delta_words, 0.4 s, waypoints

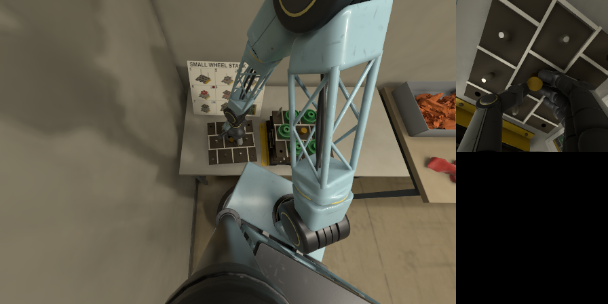R 36 818 362, 0 100 -1, -53 0 85, 15, tips 0 -15 173, 30 20 175, 0 23 175, -30 37 178. Base. Camera 868, 0 95 33, 100 0 0

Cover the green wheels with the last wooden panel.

R right 2 up 155 away 1 tipaway 0 close 15t500514494i500488495m500488496r500501500 B500500500
